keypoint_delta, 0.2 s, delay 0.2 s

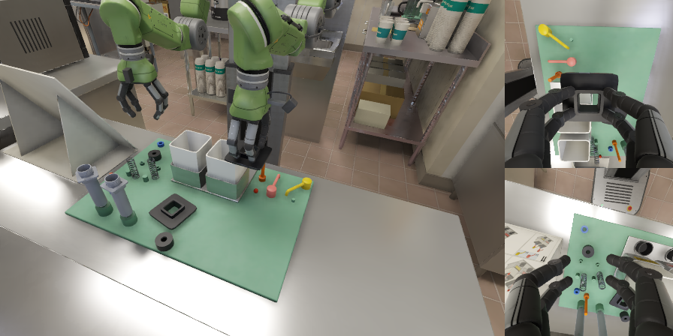R -292 359 670, 0 100 0, 99 0 -12, 53, tips 18 -34 147, 18 34 147, -18 34 147, -18 -34 146. L 7 338 472, -1 100 0, -37 -1 -93, 40, tips 18 28 146, 18 -28 146, -18 -28 146, -18 28 146. Base. Camera 1353, 3 64 77, 100 -4 0

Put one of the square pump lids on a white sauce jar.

R500500501495500500504500499t500501500m500499499r500500500 L448506555505500516494499489t500488497i500517496m500520494r500481494 B500500500
